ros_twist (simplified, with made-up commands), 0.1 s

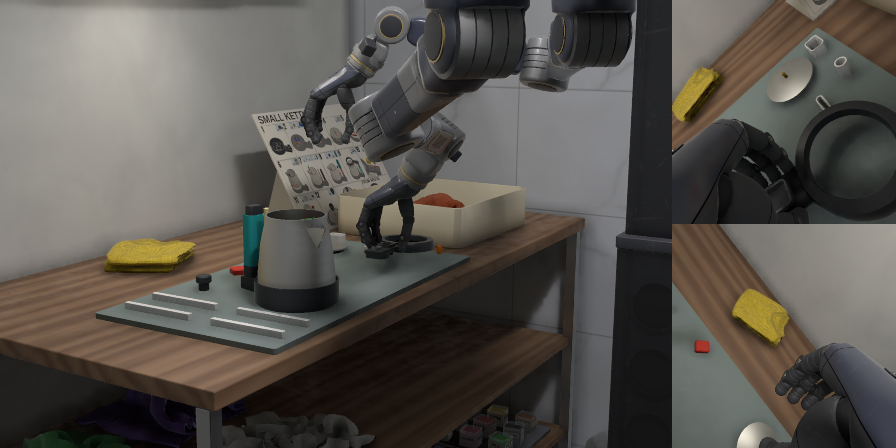R 590 -237 251, 0 0 -100, 92 38 0, 41, tips 15 19 124, 21 75 126, 4 75 126, -12 75 122, -28 77 109. L 470 -256 55, -1 2 -100, -100 1 1, 33, tips 17 -23 124, 21 -71 125, 4 -71 125, -13 -70 122, -28 -68 109. Base. Camera -445 1311 456, 54 -82 -20, -83 -55 -1

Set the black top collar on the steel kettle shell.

right_twist: {linear: {x: 0.000, y: 0.000, z: 0.000}, angular: {x: 0.00, y: 0.00, z: 0.00}}
right_gripper: {position: 0.042}
right_thumb: {thumb_x: 0.000, thumb_y: 0.000, thumb_z: 0.000}
right_index: {index_x: 0.000, index_y: 0.000, index_z: 0.000}
right_middle: {middle_x: 0.000, middle_y: 0.000, middle_z: 0.000}
right_ring: {ring_x: 0.000, ring_y: 0.000, ring_z: 0.000}
right_little: {little_x: 0.000, little_y: 0.000, little_z: 0.000}
left_twist: {linear: {x: 0.011, y: 0.031, z: 0.135}, angular: {x: -0.01, y: -0.01, z: -0.69}}
left_gripper: {position: 0.019}
left_thumb: {thumb_x: 0.000, thumb_y: 0.000, thumb_z: 0.000}
left_index: {index_x: 0.000, index_y: 0.000, index_z: 0.000}
left_middle: {middle_x: 0.000, middle_y: 0.000, middle_z: 0.000}
left_ring: {ring_x: 0.000, ring_y: 0.000, ring_z: 0.000}
left_little: {little_x: 0.000, little_y: 0.000, little_z: 0.000}
cmd_vel: {linear: {x: 0.000, y: 0.000}, angular: {z: 0.00}}
